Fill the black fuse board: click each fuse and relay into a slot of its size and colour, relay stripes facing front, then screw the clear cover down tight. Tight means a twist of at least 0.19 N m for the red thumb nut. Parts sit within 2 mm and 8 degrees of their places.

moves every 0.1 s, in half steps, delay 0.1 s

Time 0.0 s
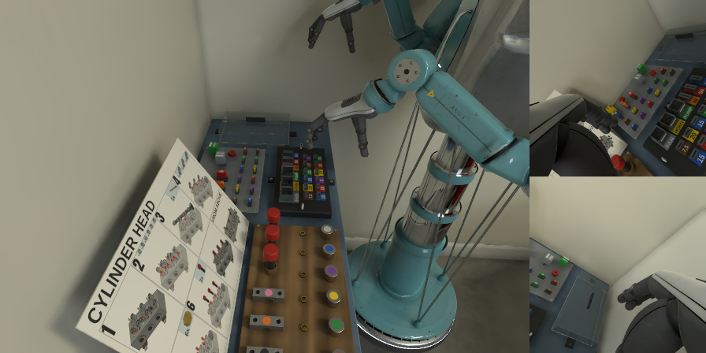C540 R550580487500600500407500536096t515488623i521606624m504606625e618585496 L543605398500600500593500464096t515512623i521394624m504394625e614582342

hold
B501503502
B504512508
B507525516
B509537523
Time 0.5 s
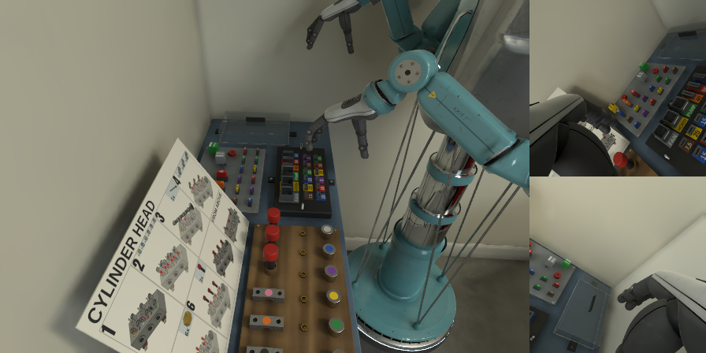C540 R546580482500600500406500534096t515488623i521606624m504606625e614585491 L541605392500600500594500467096t515512623i521394624m504394625e613582337

B512546529
B514553534
B515557537
B515559538
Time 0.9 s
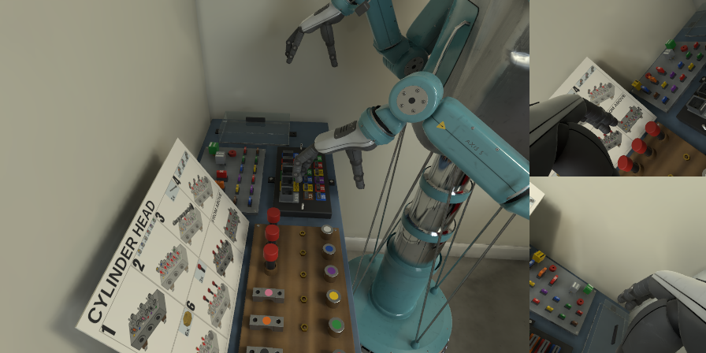C540 R528580452500600500403500524096t515488623i521606624m504606625e595585468 L532605363500600500597500476096t515512623i521394624m504394625e610582315

B515559538
B514556537
B513550533
B511542527
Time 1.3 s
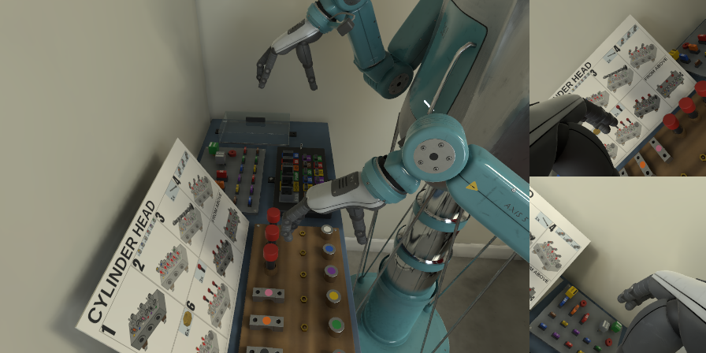C540 R512580417500600500401500513096t515488623i521606624m504606625e577585442 L526606329500600500599500488096t515512623i521394624m504394625e609582291

B508532521
B506521514
B503509506
hold
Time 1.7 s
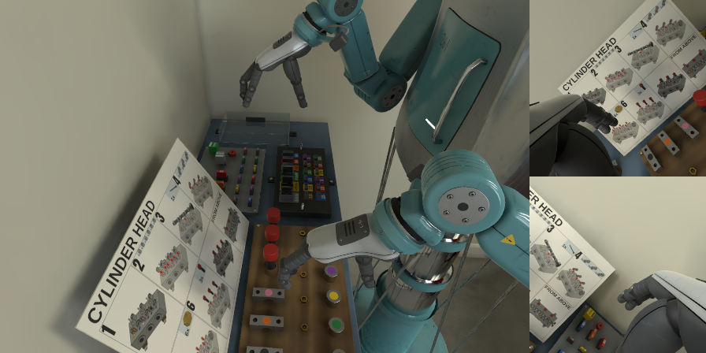C540 R507580402500600501400500508096t515488623i521606624m504606625e570585430 L525606315500600501600500492096t515512623i521394624m504394625e610582281

hold
hold
hold
hold
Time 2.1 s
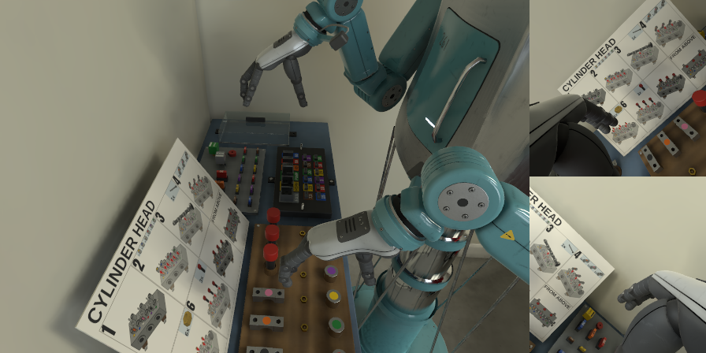C540 R508580403500600500400500508096t515488623i521606624m504606625e570585431 L525605316500600500600500492096t515512623i521394624m504394625e610582282

hold
hold
R500502500e495502510 L500502500
R500514498e485510527 L500514500e500514500
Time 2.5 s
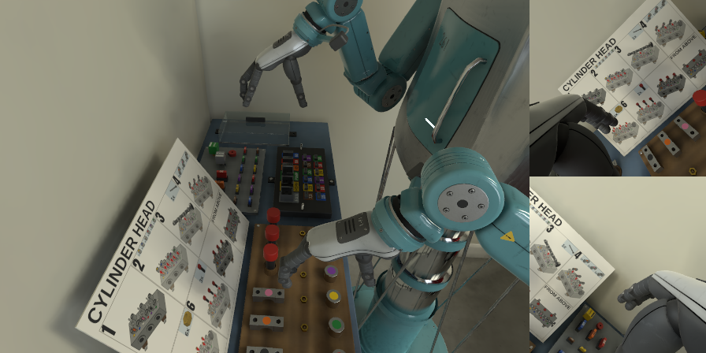C540 R507580403500600500400500508096t515488623i521606624m504606625e570585431 L525606316500600500600500492096t515512623i521394624m504394625e610583282

R500530500e486526523 L498532500e500528500
R500546502e500542504 L498548500e500540500
R498554500e509552491 L498558500500500498500e502544502
R500552498e509550487 L500556500e502544502
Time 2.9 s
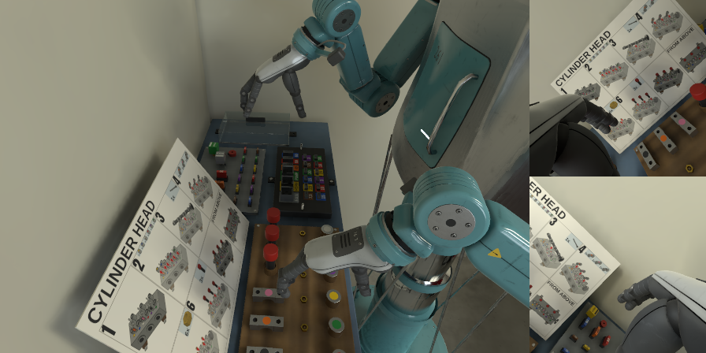C540 R507590403500600500400500508096t515488623i521606624m504606625e570593433 L525615316501600500600499492096t515512623i521394624m504394625e610590282

R500546500e507548487 L500550500500500498500e500542500
R500540500e504546484 L500546500500500498500e498540500
R500534500e500542484 L500542500500500498500e494542499
R500522500e491534487 L500528500e492536497
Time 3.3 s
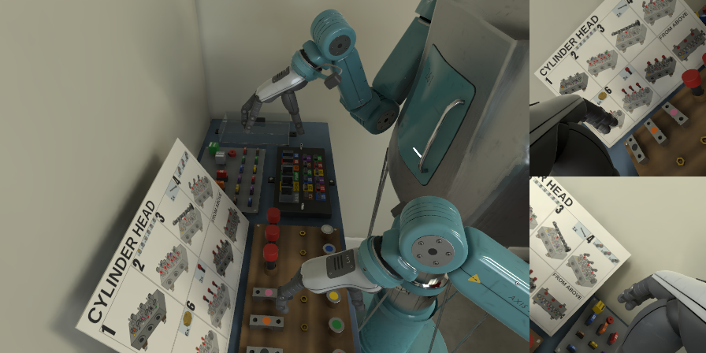C540 R507598403500600500400500508096t515488623i521606624m504606625e571601431 L525624316502600500600498492096t515512623i521394624m504394625e610597282

R500508500e493516493 Le494518497
hold
hold
hold
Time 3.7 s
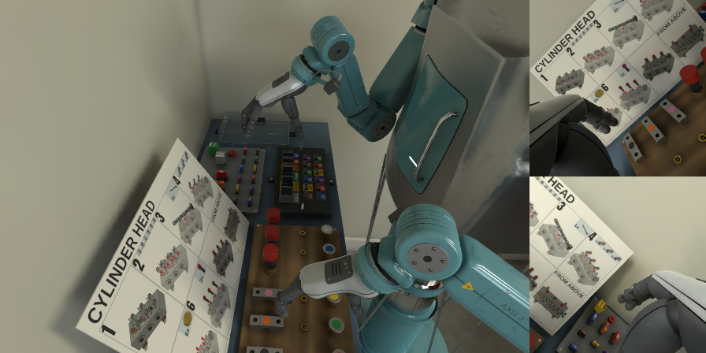C540 R507599403500600500400500508096t515488623i521606624m504606625e569606429 L525627316502600500600498492096t515512623i521394624m504394625e609601282

hold
E495500
E474499
E442498
E409496
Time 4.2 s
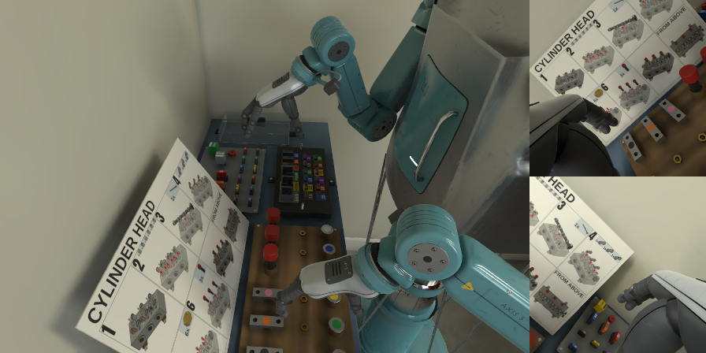C540 R507600403500600500400500508096t515488623i521606624m504606625e570606429 L525627316502600500600498492096t515512623i521394624m504394625e609601282

E389495
E386495
E402496
E434498
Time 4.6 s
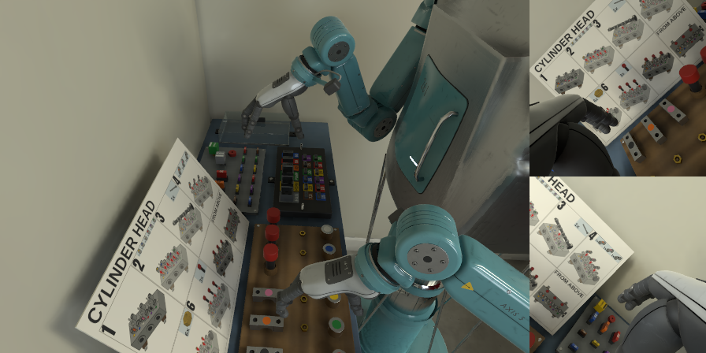C540 R507600403500600500400500508096t515488623i521606624m504606625e570606429 L525627316502600500600498492096t515512623i521394624m504394625e609601282

hold
hold
hold
hold
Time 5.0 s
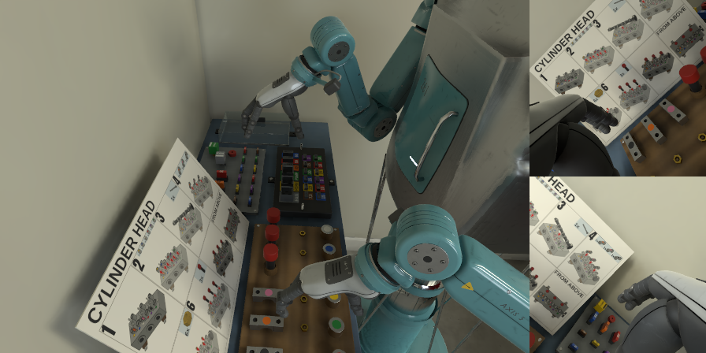C540 R507600403500600500400500508096t515488623i521606624m504606625e570606429 L525627316502600500600498492096t515512623i521394624m504394625e609601282

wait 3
Rm500497500
Ri498500500m500480498
Ri496500500m500453483
Ri495500500m502444459
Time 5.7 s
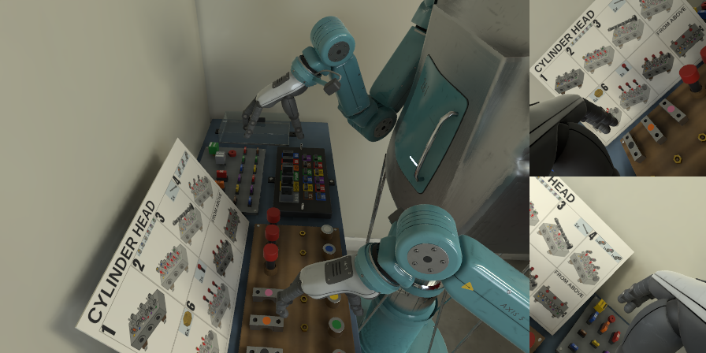C540 R507600403500600500400500508091t515488623i519606624m504584622e570606429 L525627316502600500600498492096t515512623i521394624m504394625e609601282

Rm502459454
Ri498500500m502483466
hold
hold
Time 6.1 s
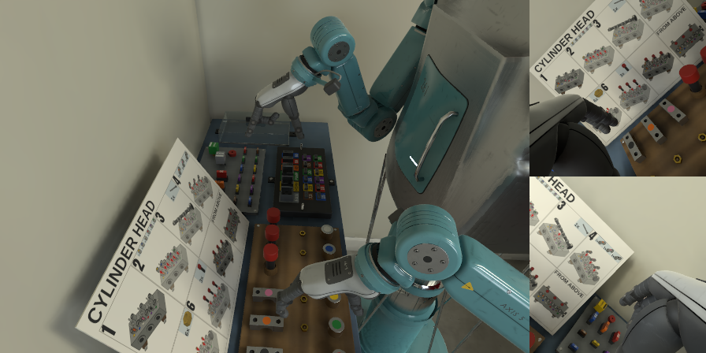C540 R507600403500600500400500508071t515488623i516604624m506544577e570606429 L525627316502600500600498492096t515512623i521394624m504394625e609601282

R505506511t500501500i499499500e504504519
R510516522t500506501i499493501e508508540
R517528539t500511501i500489501e526514552
R525536553t500515501i500486501e545520559
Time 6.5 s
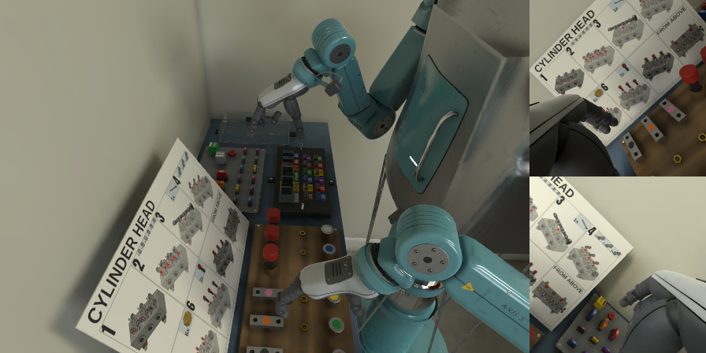C540 R509603408500600500400500508062t515493624i515598625m506543575e572607436 L525627316502600500600498492096t515512623i521394624m504394625e609601282

R530546569t500513500i500487500e557516587
R534554578t500512500i500487500e568510606
R537558582500498500500t500513500i500488500e584504598
R537558579t500514500i500487500
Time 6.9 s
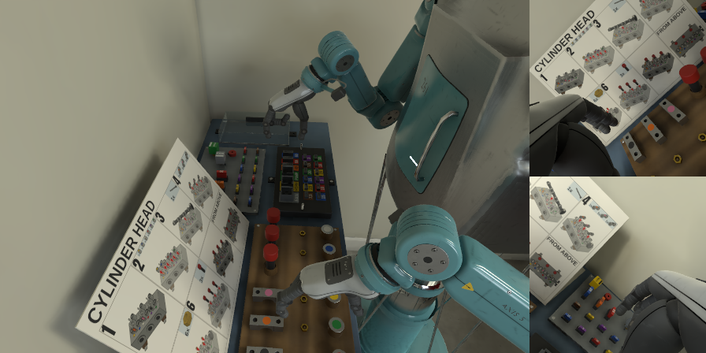C540 R515612421500600500400500508041t515508624i515584625m506543575e582610451 L525627316502600500600498492096t515512623i521394624m504394625e609601282

R533550572t500512500i500488500
R529544563t500509500i500488500
R521534549t500508500i500488500
R514524534t500509500i500490500
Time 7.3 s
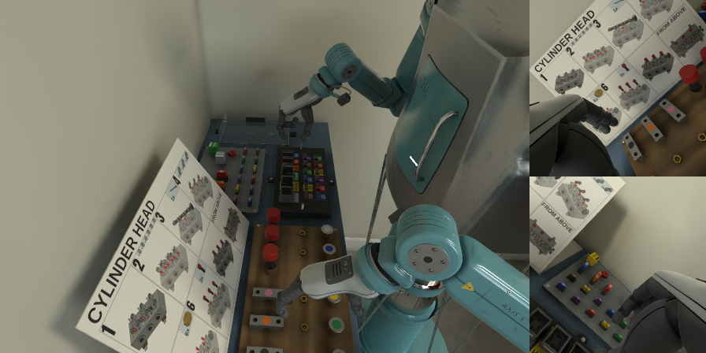C540 R522623436500600500400500507020t515521624i515569625m506543575e601608465 L525627316502600500600498492096t515512623i521394624m504394625e609601282

R507512517t500510500i500495500
Rt500504499i501494499m500500499
Rt502522493i504476491m500500497
Rt500502500i500499500m500500499
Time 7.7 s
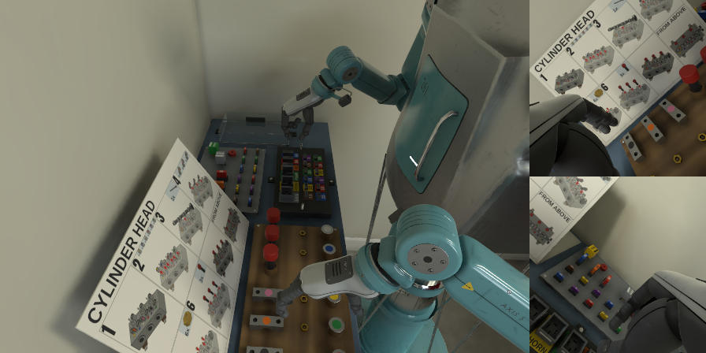C540 R524625439500600500400500507006t515530624i516560625m506543574e606607469 L525627316502600500600498492096t515512623i521394624m504394625e609601282

Rt501512497i502491497m500500499
R497502499t499493502i498511503m500500502
R487506499t499496502m500500501
R472514498499502503500t499494502
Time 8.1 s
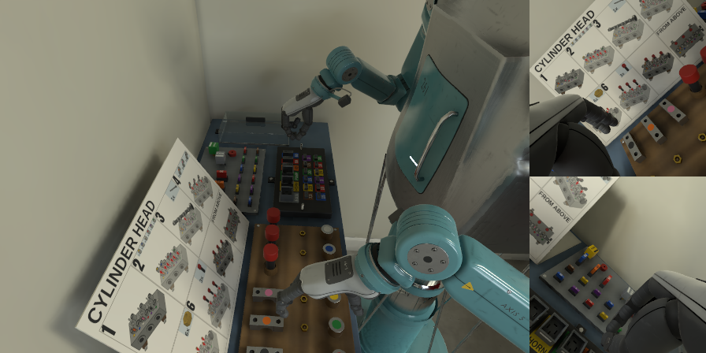C540 R522625439500600500400500507000t515535623i516557624m506543574e605607469 L525627316502600500600498492096t515512623i521394624m504394625e609601282

R456524496499504503500
R442532496501506504500
R427536497501506504500
R419542495502506506500
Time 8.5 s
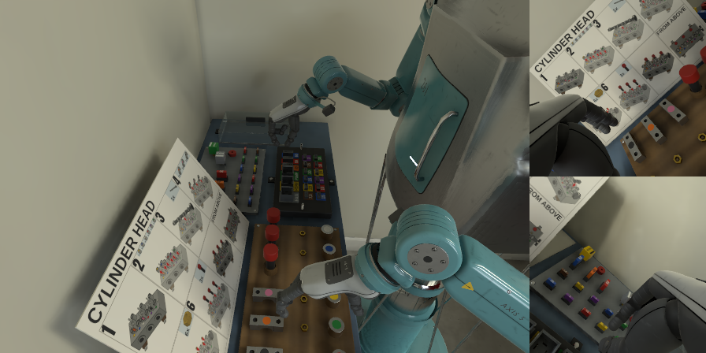C540 R510632438498600500401498511004t515533624i516560625m506543574e598609464 L525627316502600500600498492096t515512623i521394624m504394625e609601282

R416544494500506507500
R418544493500506507500
R416544494500508507500
R423544494500506507500
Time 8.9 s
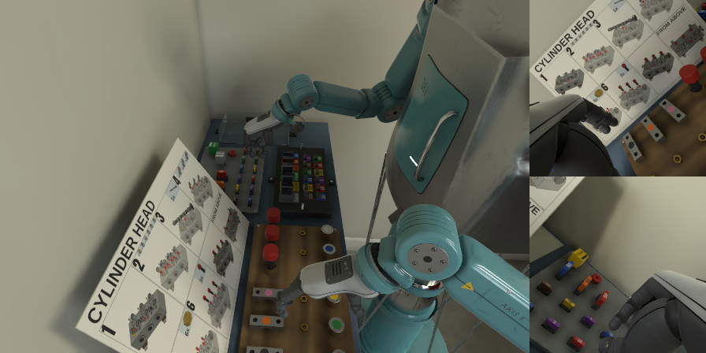C540 R495640437494600501401494515004t515533624i516560625m506543574e590609459 L525627316502600500600498492096t515512623i521394624m504394625e609601282

R441544495502504506500
R463540496
R484530499499502503500
R496520501
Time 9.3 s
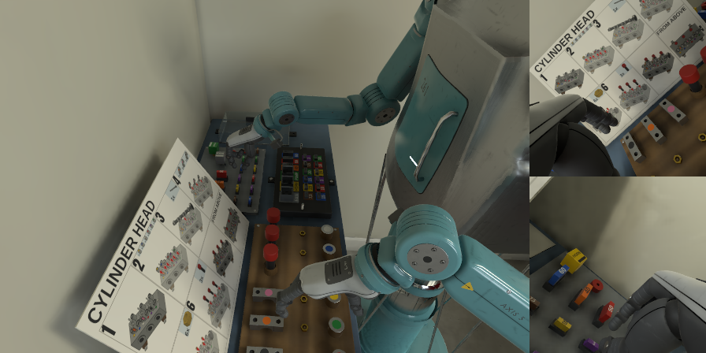C540 R483649436491600502402491518004t515533624i516560625m506543574e581609454 L525627316502600500600498492096t515512623i521394624m504394625e609601282

hold
hold
hold
R500508500
R502514499
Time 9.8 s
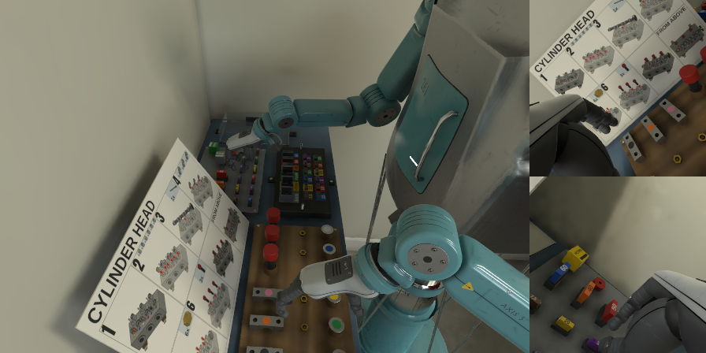C540 R483651436491600501402490518004t515533624i516560625m506543574e581609453 L525627316502600500600498492096t515512623i521394624m504394625e609601282

R502518499
R501518502
R500518500
R500516500
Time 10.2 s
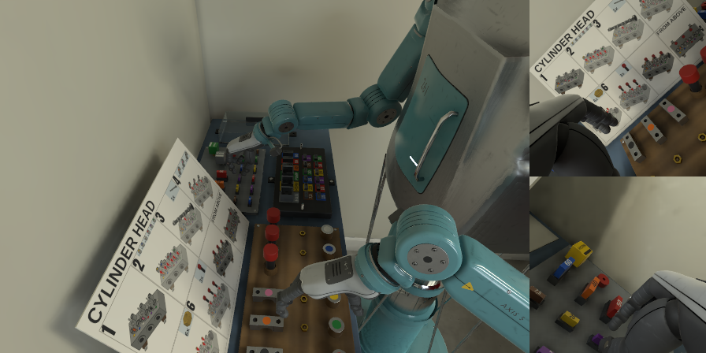C540 R483655437491600501402490518004t515533624i516560625m506543574e582609453 L525627316502600500600498492096t515512623i521394624m504394625e609601282

R502516499
R502516499
R500510500
R500504500
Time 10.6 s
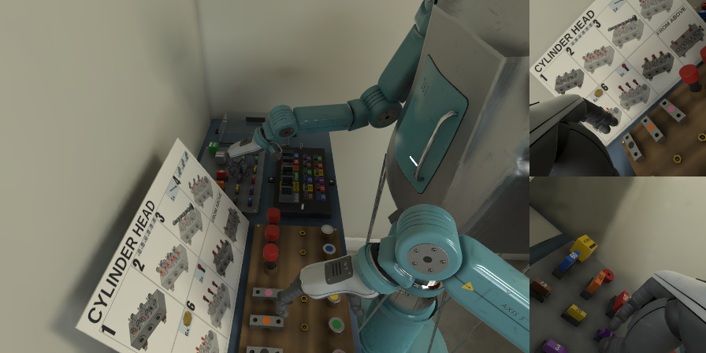C540 R483658436491600502402490518004t515533624i516560625m506543574e582609452 L525627316502600500600498492096t515512623i521394624m504394625e609601282

hold
hold
Rt500505500i500497500
hold
Rt500505500i500496500
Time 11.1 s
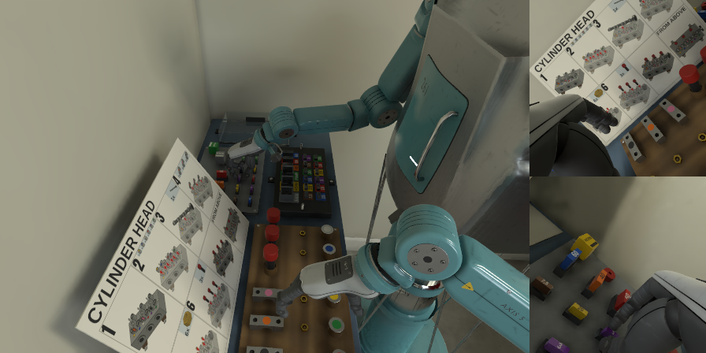C540 R483658436491600501402490518001t515535624i516559625m506543574e582609452 L525627316502600500600498492096t515512623i521394624m504394625e609601282

Rt500505500i500496500
Rt500504500i500496500
Rt500501500i500498500
Rt501503498i501496498
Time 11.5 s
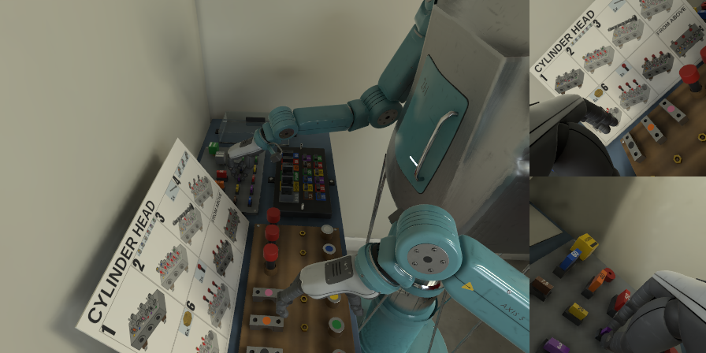C540 R483658436490600501402490518000t515539625i516556626m506543574e582609452 L525627316502600500600498492096t515512623i521394624m504394625e609601282

Rt501507497i501493497m500500497
Rt501509497i501492497
Rm500500497
Rm500500497
Rm500500497
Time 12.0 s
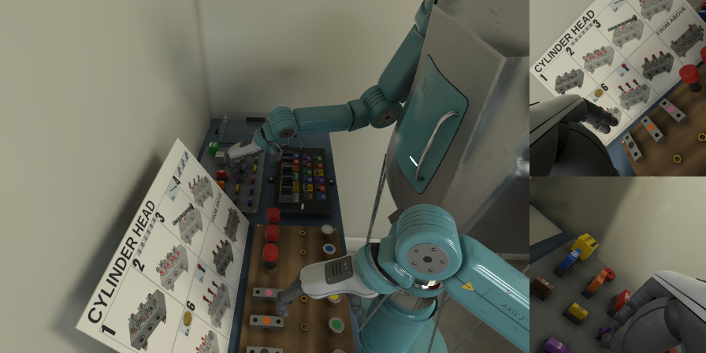C540 R483658436491600501402490518000t515540624i516555625m506544571e582609452 L525627316502600500600498492096t515512623i521394624m504394625e609601282

R500498500m500500497
R500494500
R500490500m500500497
R500486500
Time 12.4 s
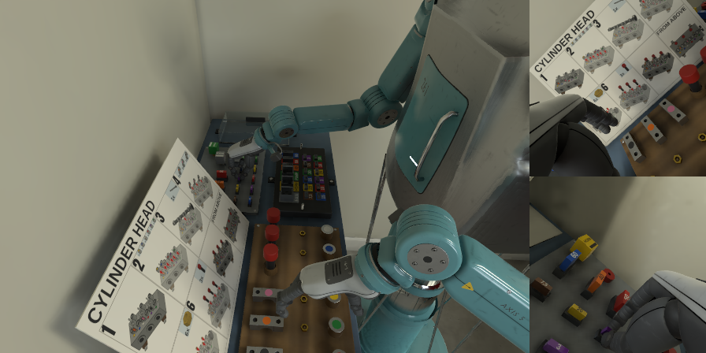C540 R483657436491600501402490518000t515540624i516555625m506544568e582609452 L525627316502600500600498492096t515512623i521394624m504394625e609601282

R498488501
R498494501m500500497
R500498500
hold
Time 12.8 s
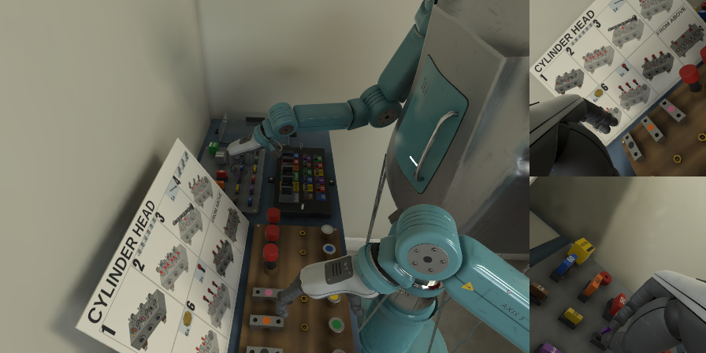C540 R483655436490600501402490518000t515540624i516555625m506544564e582609452 L525627316502600500600498492096t515512623i521394624m504394625e609601282

Rm500501498
R500490500
R500472500
R512458507
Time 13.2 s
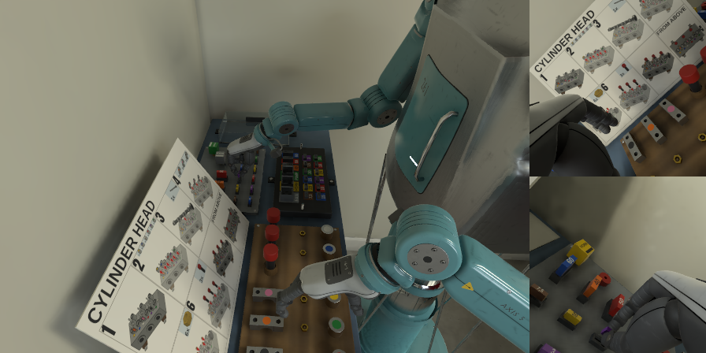C540 R483653436490600501402490518000t515540624i516555625m506545563e582609453 L525627316502600500600498492096t515512623i521394624m504394625e609601282

R534454518e526500531
R559464530
R582482538
R594496545
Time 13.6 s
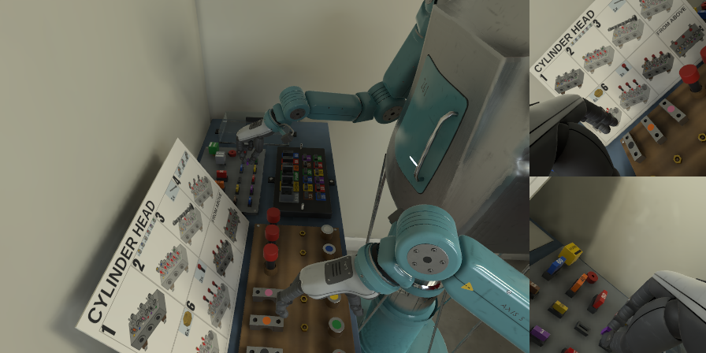C540 R495645442490600501402490518000t515540624i516555625m506545563e592610460 L525627316502600500600498492096t515512623i521394624m504394625e609601282

R595500546
R595500546
R595502546
R597502545
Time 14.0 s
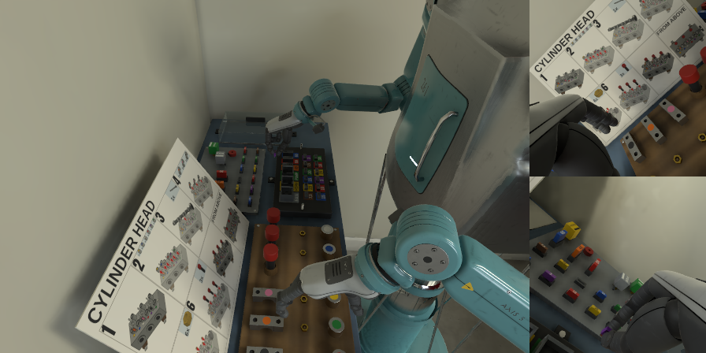C540 R513645451490599501402490518000t515540624i516555625m506545563e608607468 L525627316502600500600498492096t515512623i521394624m504394625e609601282

R595500546
R583508540
R562524530
R537532518
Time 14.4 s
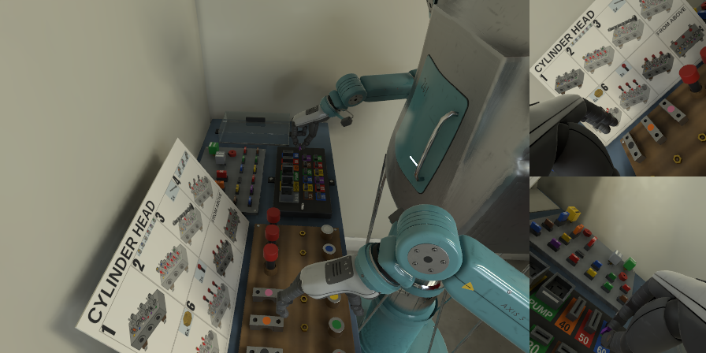C540 R533647460490600501402490518000t515540624i516555625m506545563e632596476 L525627316502600500600498492096t515512623i521394624m504394625e609601282

R515530507
R503520501
hold
R500502500
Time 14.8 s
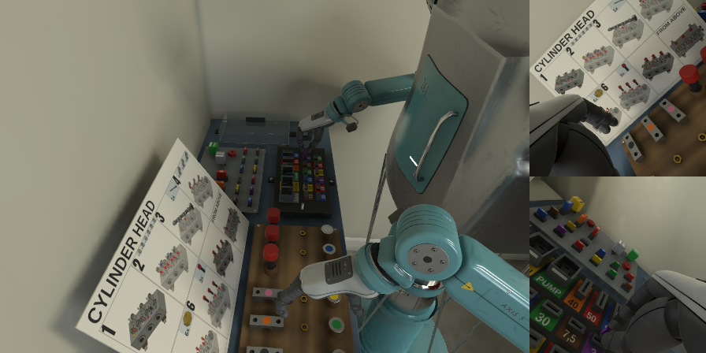C540 R535652461490600501402490518000t515540624i516555625m506545563e634596475 L525627316502600500600498492096t515512623i521394624m504394625e609601282

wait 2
R500508500t501512496i502489496
R499514503t501513495i502488495
R501514502i502487495
R500510500
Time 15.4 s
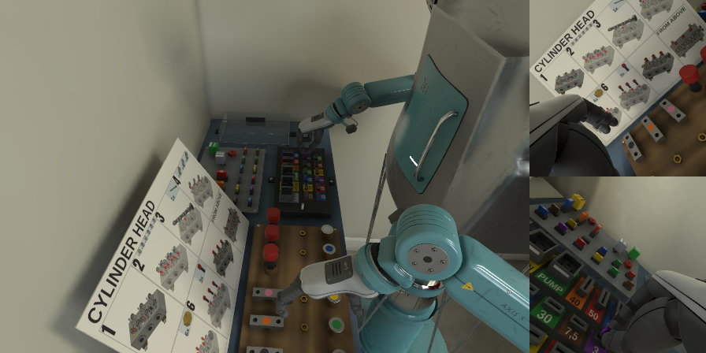C540 R535653461491600501402490518000t515540624i516555625m506545563e634596474 L525627316502600500600498492096t515512623i521394624m504394625e609601282

R500508500
R500506500501500497500
hold
hold
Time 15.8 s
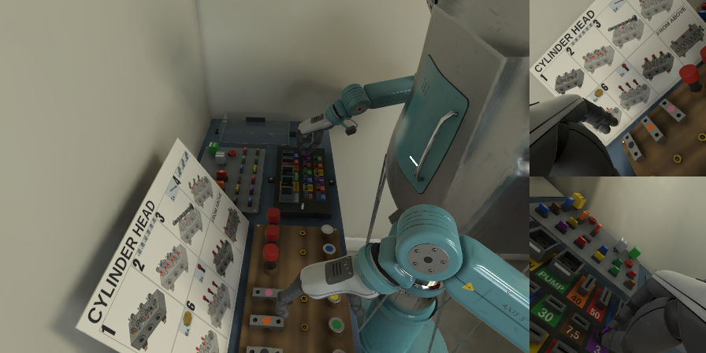C540 R535654461491600502402491518000t515540624i516555625m506545563e633596474 L525627316502600500600498492096t515512623i521394624m504394625e609601282

R503508501500500500500t502517494i503483493m500500501 L500500500
R503510501t504528486i506472485
R503514501t506536479i508465478
R504516502
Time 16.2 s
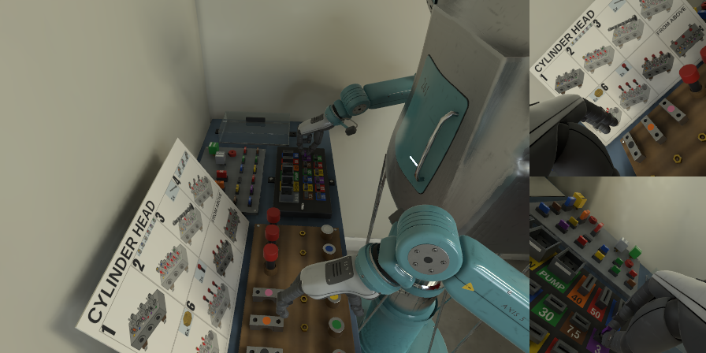C540 R535654461491600502402490518000t515541624i516555625m506545563e633597474 L525627316502600500600498492096t515512623i521394624m504394625e609601282

R504520502t506535480 L498500501499500498500
R505524504i508464477m500500499
R506526505
R507524503
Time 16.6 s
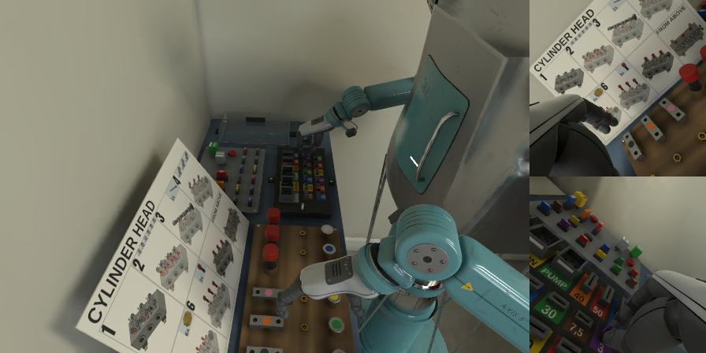C540 R535656461490599502402490518000t515542623i516555625m506545563e634597473 L525627316503600500600497492096t515512623i521394624m504394625e609601282

R507526503
L498500501
hold
hold
R502510503t503519492i504480491e496498508
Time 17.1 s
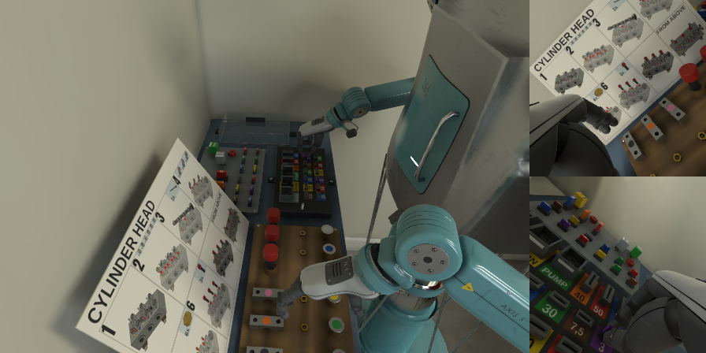C540 R535656461489599502402489518000t515543623i516555625m507545563e634597473 L525627316503600500600497492096t515512623i521394624m504394625e609601282

R500500500t501500500i500499500
R498496501t500499500i500501500
R500494500t500499500i500501500
R500484500t500499499i500502499
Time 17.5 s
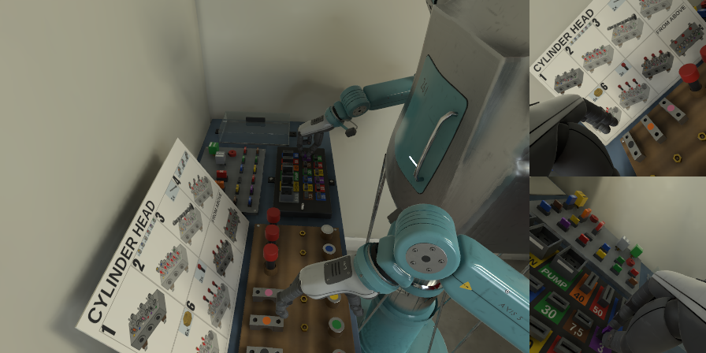C540 R535655461491600502402491518000t515540624i516557625m507545563e633596474 L525627316503600500600497492096t515512623i521394624m504394625e609601282

R496474501t500498499i500502499
R477466506i500502499
R456464513t500496500i500501500m500499503
R429476520t500496501i499501501m500499504
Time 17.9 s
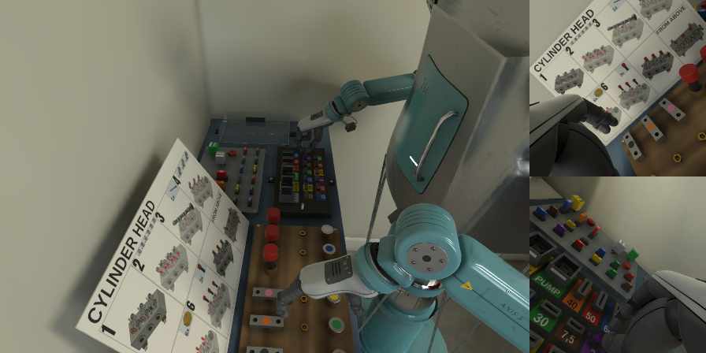C540 R532649462491600502402491518000t515538623i516559624m507545563e629596477 L525627316503600500600497492096t515512623i521394624m504394625e609601282

R408492525t500496501m500499508
R400500527
R398502529t501498501m500500504
R400506527m500500502
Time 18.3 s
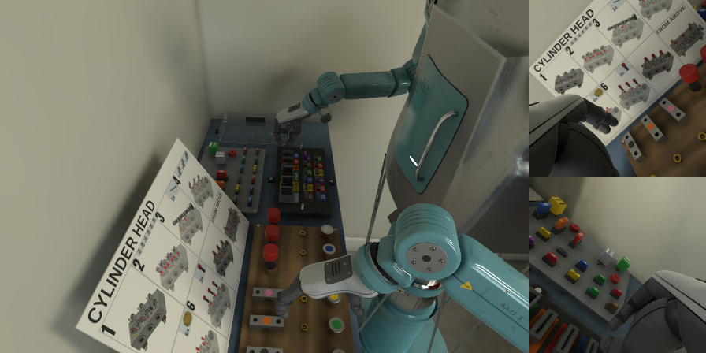C540 R513648467491600502402491518003t514534624i516560625m507544570e609600480 L525627316503600500600497492096t515512623i521394624m504394625e609601282

R408514525m500500502
R438534516i500501500
R471550508m500500502
R494546502m500500502
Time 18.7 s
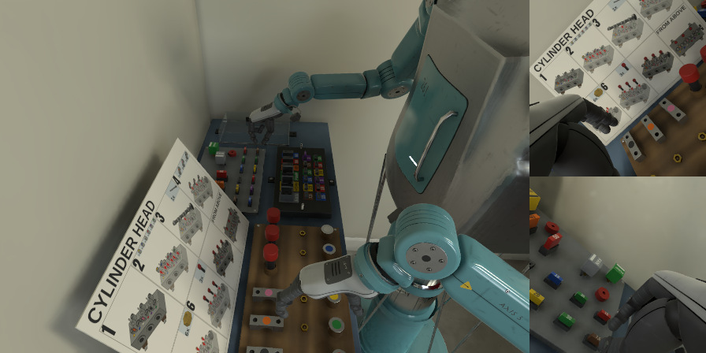C540 R497651472492600502402492518004t515533624i516560625m507543572e597602479 L525627316503600500600497492096t515512623i521394624m504394625e609601282

R500530500
R502514499
hold
hold
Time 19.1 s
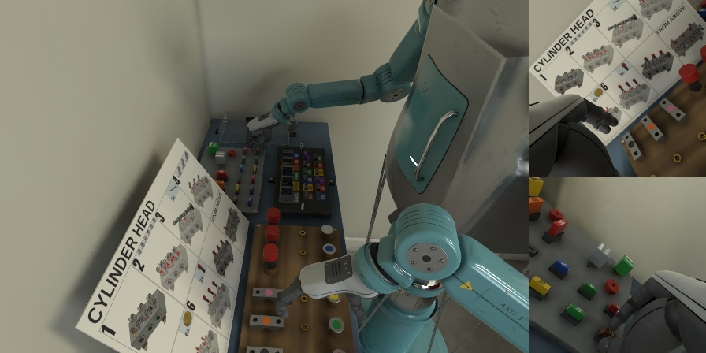C540 R496658472491600502402491518004t515533624i516561625m507543574e596603476 L525627316503600500600497492096t515512623i521394624m504394625e609601282

hold
Rt500505500i501495500
R502502499
Rt500505500i501495500
Rt500505500i500495500
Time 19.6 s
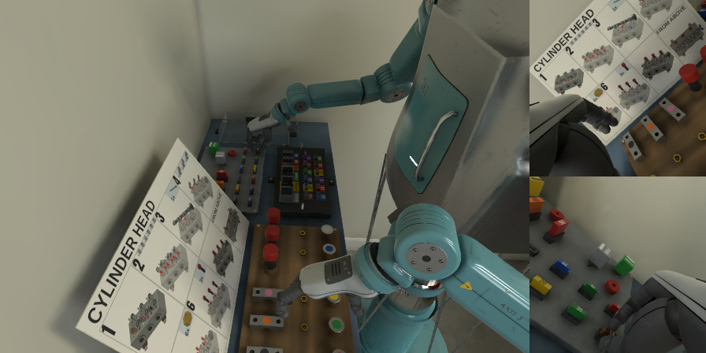C540 R496658472491600502402491518000t515536624i516558626m507543574e596603476 L525627316503600500600497492096t515512623i521394624m504394625e609601282

Rt500505500i500495500
Rt500502499i500498499
R500500500t500505497i501494497m500500499
Rt501509496i502491496m500500497
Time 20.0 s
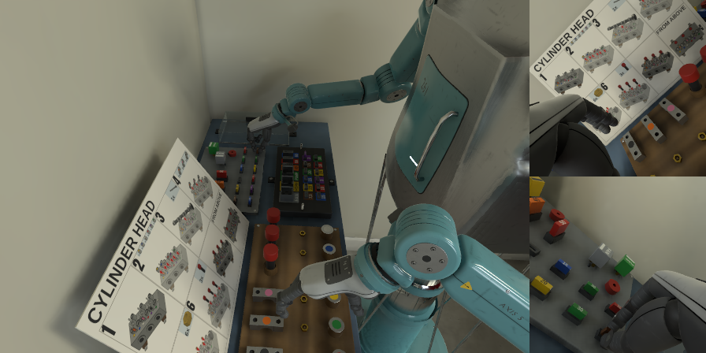C540 R496658472491600502402491518000t515538625i516555626m507543574e596603476 L525627316503600500600497492096t515512623i521394624m504394625e609601282

hold
R500498500m500500497
R500496500m500500497
R500492500m500500497
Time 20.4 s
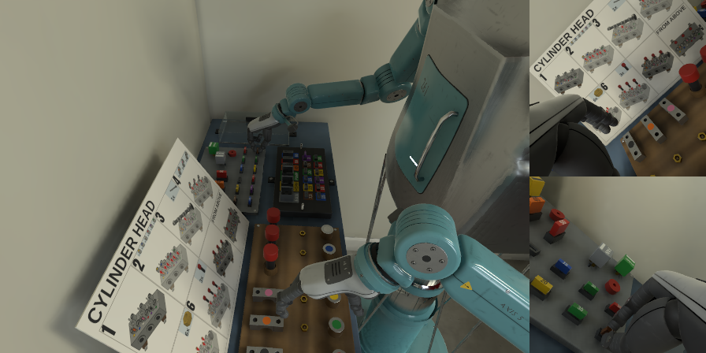C540 R496658472491600502402491518000t515539624i517555625m507544571e596603476 L525627316503600500600497492096t515512623i521394624m504394625e609601282

R500488500m500500497
R500486500
Rm500500497
hold
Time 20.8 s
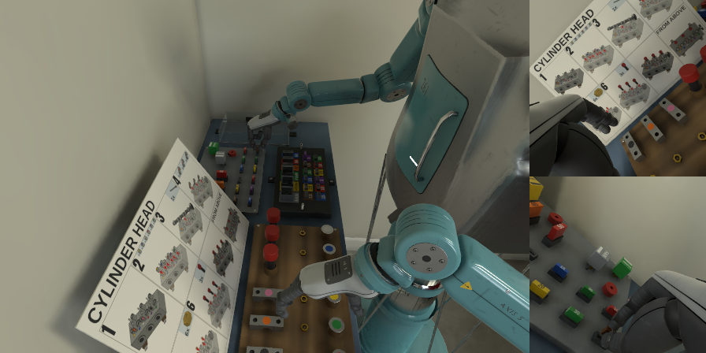C540 R496656472491600502402491518000t515539624i517555625m507544567e596603477 L525627316503600500600497492096t515512623i521394624m504394625e609601282

hold
R500482500m500501497
R503462498
R520452491
